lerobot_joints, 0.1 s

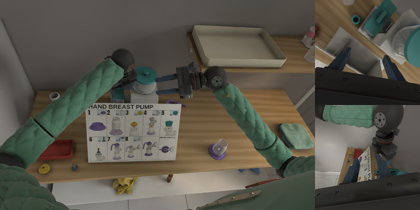R joints 12 29 -20 129 -109 59 -51, 625 -48 423, 34 89 -30, 91 -22 36, 40. L joints 50 30 -60 105 48 -96 -109, 759 55 288, 21 -5 -98, 17 -98 8, 79. Torso joints 908. Base. Camera 117 241 1014, 55 -33 -77, -37 -92 12
{"right_j1.pos": 11.6, "right_j2.pos": 28.7, "right_j3.pos": -19.7, "right_j4.pos": 128.7, "right_j5.pos": -108.9, "right_j6.pos": 58.7, "right_j7.pos": -51.1, "right_grip.pos": 36, "left_j1.pos": 49.5, "left_j2.pos": 29.9, "left_j3.pos": -60.5, "left_j4.pos": 105.4, "left_j5.pos": 48.0, "left_j6.pos": -95.6, "left_j7.pos": -108.8, "left_grip.pos": 72, "t1.pos": 908.5, "forward.pos": 0.0, "left.pos": 0.0, "turn_left.pos": 0.0}

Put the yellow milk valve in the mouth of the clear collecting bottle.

{"right_j1.pos": 11.7, "right_j2.pos": 25.6, "right_j3.pos": -24.7, "right_j4.pos": 126.8, "right_j5.pos": -113.9, "right_j6.pos": 58.4, "right_j7.pos": -50.7, "right_grip.pos": 36, "left_j1.pos": 48.5, "left_j2.pos": 30.8, "left_j3.pos": -58.2, "left_j4.pos": 100.3, "left_j5.pos": 47.9, "left_j6.pos": -94.4, "left_j7.pos": -106.7, "left_grip.pos": 72, "t1.pos": 908.3, "forward.pos": 0.0, "left.pos": -0.2, "turn_left.pos": 0.0}
